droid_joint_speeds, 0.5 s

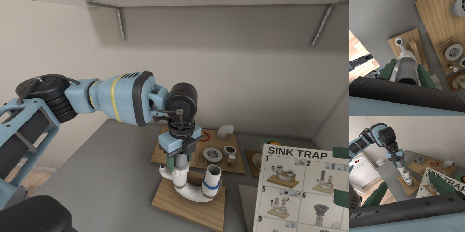R joints 72 48 -19 125 -78 69 -12, 442 -138 341, 23 89 -40, 96 -27 -4, 110. L joints 124 40 -93 112 -83 90 136, 457 160 186, 0 1 -100, 90 -44 0, 58. Torso joints 419. Base. Camera 187 40 547, 75 38 -55, 45 -89 0

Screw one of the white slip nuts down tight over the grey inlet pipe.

[-0.02, 0.00, 0.00, 0.00, 0.00, -0.01, -0.01, 0.00, -0.08, 0.00, 0.07, 0.00, -0.05, 0.04, -2.07, 0.57, 0.004, 0.000, 0.000, 0.000]
